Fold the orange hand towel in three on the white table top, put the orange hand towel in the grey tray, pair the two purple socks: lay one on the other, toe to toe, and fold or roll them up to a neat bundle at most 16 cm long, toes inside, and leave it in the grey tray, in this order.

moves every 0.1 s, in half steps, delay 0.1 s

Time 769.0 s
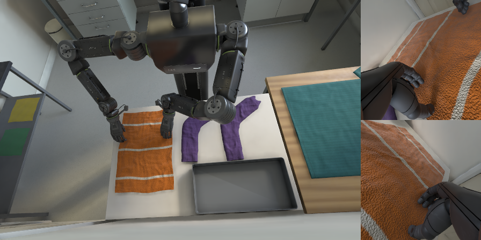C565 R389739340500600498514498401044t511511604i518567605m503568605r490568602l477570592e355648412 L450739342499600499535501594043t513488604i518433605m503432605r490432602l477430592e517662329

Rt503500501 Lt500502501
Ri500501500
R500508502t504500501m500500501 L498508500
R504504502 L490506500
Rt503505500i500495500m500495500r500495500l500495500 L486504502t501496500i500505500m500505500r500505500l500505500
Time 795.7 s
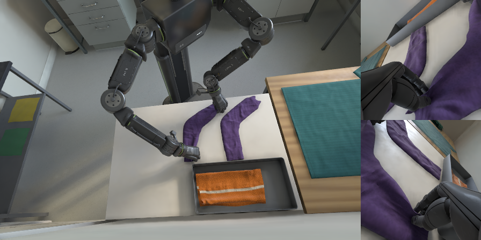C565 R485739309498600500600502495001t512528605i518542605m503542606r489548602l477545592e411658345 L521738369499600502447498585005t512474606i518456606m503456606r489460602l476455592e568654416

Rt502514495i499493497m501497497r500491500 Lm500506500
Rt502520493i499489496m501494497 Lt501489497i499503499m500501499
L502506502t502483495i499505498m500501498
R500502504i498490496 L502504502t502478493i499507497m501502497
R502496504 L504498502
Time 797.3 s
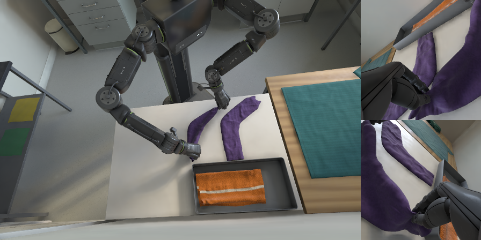C565 R487728309498600500600502496000t512530605i519540605m504542607r489538602l477539592e408654345 L524728368499600502447498585001t512471605i519458605m504457605r489462602l476460592e571647418

R516488507500498500500e514492492 L514488508
R536476511500496500500 L530476515498498500500
R563460518500494498500 L551462526498494500500
R585452525500492498500 L569456532498492500500
R601454529 L583458537498492498500e560460560
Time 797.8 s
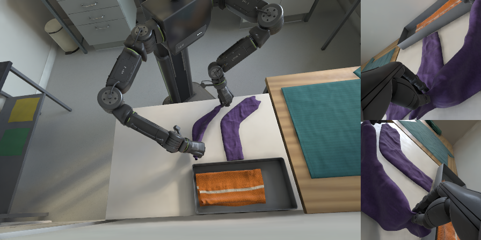C565 R494724310499600500600501498000t512530605i519540605m504542607r489538602l477539592e411652344 L529724371499600501446499584001t512471605i519458605m504457605r489462602l476460592e574644421

R611464530498494498500 L591468539e558462566
R617482528 L597484537e558472572
R617498524 L599498533500498500500e556484576
R610518516500498498500 L595518523500496500500e544500563
R600534505500496498500 L590534509
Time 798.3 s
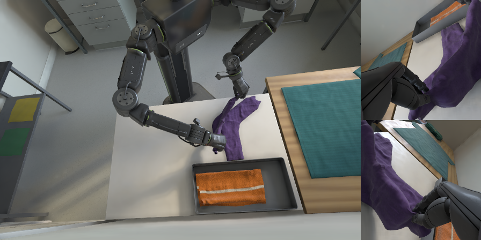C565 R518719315500600500600500501000t512530605i519540605m504542607r489538602l477539592e427651339 L549720378500600500443500582001t512471605i519458605m504457605r489462602l476460592e587637435

R586550489500494498500 L580550493500494498500
R577560478498494498500 L573560482500494498500e517554523
R563562476498494500500 L563560478500494500500
R553556480 L555556480500494500500
R540542485 L541540483
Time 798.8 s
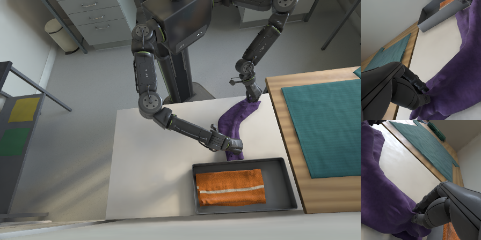C565 R536730312500600500600500506000t512530605i519541605m504542607r489538602l477539592e448660339 L565731375500600500440500580001t512471605i519458605m504457605r489462602l476460592e592644443

R526528489 L528528489
R512514494 L514514494
R504506498
hold
hold
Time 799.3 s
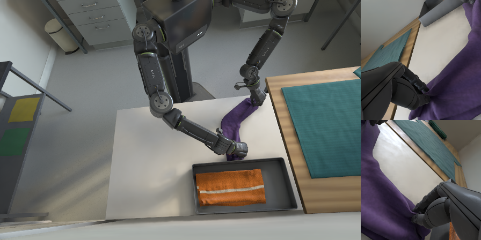C565 R541736310500600500600500506000t512530605i519541605m504542607r489538602l477539592e458665342 L570736373500600500439500579001t512471605i519458605m504457605r489462602l476460592e592648443

hold
R498498502
hold
R496498502 L498498500
hold
R496498502
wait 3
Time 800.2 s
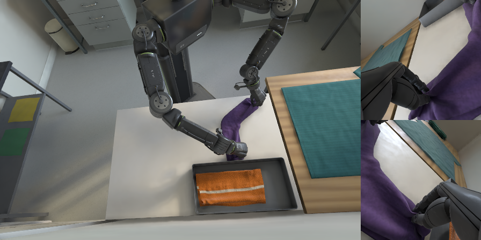C565 R540736310500600499600500506000t512530605i519541605m504542607r489538602l477539592e457666342 L570736373500600500439500579001t512471605i519458605m504457605r489462602l476460592e592649443

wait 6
R500498502t502515495i498495498m499497498r499504501l499504501 Lt501486495i498504498m500501499r500496501l499497501
Rt501499499i500512502m499511500r499514502l497515502 L500500500t501501499i500490501m499488501r499486502l497488502
Rt500483500i500524502m499526501r499526501l499527501 Lt500516500i500474502m500481501r500474501l499473501
R500498502t501478499i500528500m500524499r499527500l500525500 Lt500522500i500475500m500479500r499475500l501473499
Rt500480500i499520499r501517499 Lt500520500r501485499
Rt500490499i499511498m501508498r501509499l501509498 Lt500510500i499492498m500489499r501490499l502492498
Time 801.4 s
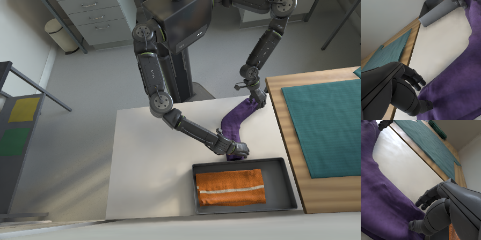C565 R540736310500600499600500506043t513511605i518567606m503566606r488567603l475568593e458666342 L570736373500600500439500579041t512488605i518433606m503436606r488434603l476431593e592649443

Rl502505498 Ll501496499
Rt500499500i500501499l502503499
Rm500501500
hold
L500498502
R502498502 L502498502
R502498500 L504498500
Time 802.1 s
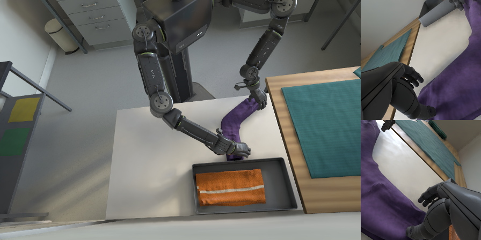C565 R540736310500600499600500506050t512508605i518570605m504571605r489571603l477573592e458666342 L570736373500600500439500579050t512492605i518429605m503429605r489429602l476427592e592649443

R504498500
R504498500 L504498500
R504496500 L504498500
R504488500 L504490500
R504476502 L504480500
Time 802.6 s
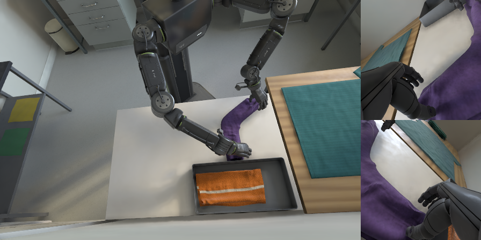C565 R542736309500600500600500506050t512508605i518570605m504571605r489571603l477573592e459666343 L571736372500600500439500579050t512492605i518429605m503429605r489429602l476427592e592649443

R498464504500502500500e494474492 L500466498500506500500
R490452508500504500500 L496458496500512500500
R476452515500508500500 L486460494500522500500
R463458523500514500500 L478470491500532500500
R451470528500518500500 L470482489500540500500e506498508
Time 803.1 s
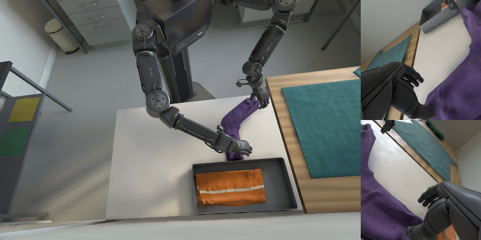C565 R540728310500600499600500503050t512508605i518570605m504571605r489571603l477573592e456660340 L571729371500600500446500584050t512492605i518429605m503429605r489429602l476427592e593644445

R447474532500520500500 L468490489500546500500
R445478534502520500500 L466494489498548500500
R445478534502520500500 L466494487498548500500
R443480534502520500500e442456498 L464494487498548500500
R443478534502522500500e446460500 L464494487500548500500
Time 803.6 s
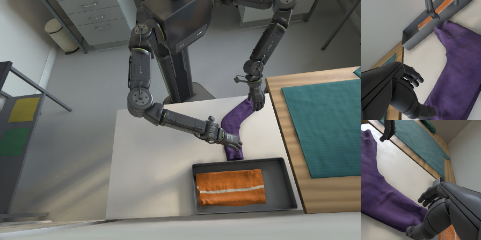C565 R529722317500600499599500488050t512508605i518570605m504571605r489571603l477573592e441651338 L564727368500600500477500597050t512492605i518429605m503429605r489429602l477427592e593643445

R443480534502522500500 L464496487500548500500e492494486
R445478536502522500500 L466496489500546500500
R445480536500520500500 L466496489500546502500e491490484
R445480534500520500500 L466494489500548502500e487488478
R445480534500520500500 L466494487500548500500e483484473
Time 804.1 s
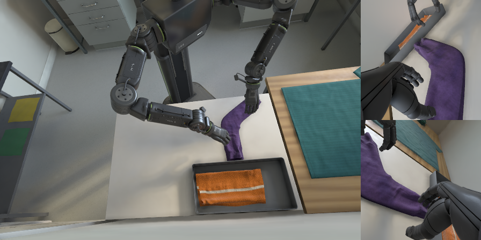C565 R517718323500600499596500473050t512508605i518570605m504571605r489571603l477573592e428644339 L556726365500600500512500599050t512492605i518429605m503429605r489429602l477427592e592640442

R447478534500522500500 L464494487500548500500e481484471
R447478534500522500500 L464496487500548500500e477482467
R447478534500520500500 L464494487498548500500e483502473
R447480532502520500500 L466496487498546500500e494532488
R447480532502520500500 L466496489498546500500
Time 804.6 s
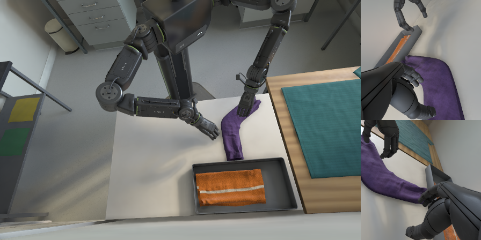C565 R505714330501600499591499458050t512508605i518570605m504571605r489571603l477573592e414644343 L549725362500600500546500589050t512492605i518429605m503429605r489429602l477427592e588638436

R453482531502518502500 L470496493500542500500
R463486525500514502500 L476496495500534502500
R475490517 L484496497500524502500
R488494510500504500500 L492498500
hold
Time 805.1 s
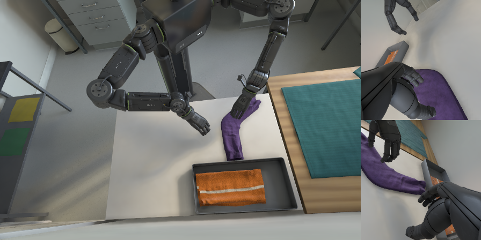C565 R496711335500600499586500448050t512508605i518570605m504571605r489571603l477573592e404645347 L544725360500600500567500574050t512492605i518429605m503429605r489429602l477427592e588647436

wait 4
L500498504
R502500504
L502498504
hold
hold
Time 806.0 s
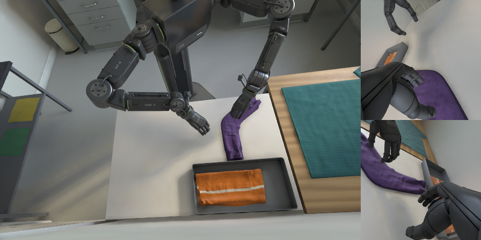C565 R496711335500600500585500448050t512508605i518570605m504571605r489571603l477573592e404645347 L544725360500600500568500574050t512492605i518429605m503429605r489429602l477427592e588648436

hold
L502518502498498500500
L504540502498496500500
L506562500
L506568500498496500500
L504558502e488538492
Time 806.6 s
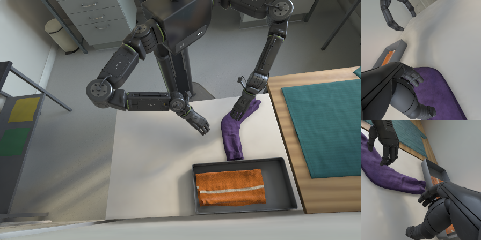C565 R496711335500600500585500448050t512508605i518570605m504571605r489571603l477573592e404645347 L544730360500600499567501575050t512492605i518429605m503429605r489429602l477427592e588652436

L502540502
L500520502500498500500
hold
hold
Lt501497500i500503500m500503500r500503500l500503500
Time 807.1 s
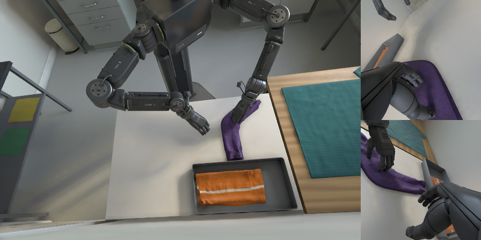C565 R496711335500600500585499448050t512508605i518570605m504571605r489571603l477573592e404645347 L545738359500600499565501576050t512493605i518430605m503429605r489429602l477427592e586657435

Lt501495500i500505500m500505500r500505500l500505500
Li500505500
Li500505500m500505500r500505500l500504500
Lt501495500i500505500m500504500r500505500l500505500
Li500505500m500504500r500505500
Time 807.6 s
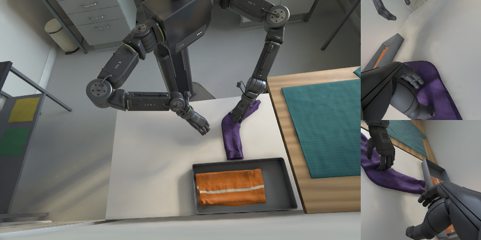C565 R496711335500600500585500448050t512508605i518570605m504571605r489571603l477573592e404645347 L545738359500600499565501576043t512491605i517435605m503435605r489435602l477433592e586657435

Lt500495500i500505500m500504500r500505500l500505500
Lt500495500i500505500m500504500r500505500l500505500
Lt500495500i500505500m500504501r500506500l500505500
Lt501495500i500505500m500504501r500506500l500505500
Lt501494500i500505500m500504500r500506500l500505500
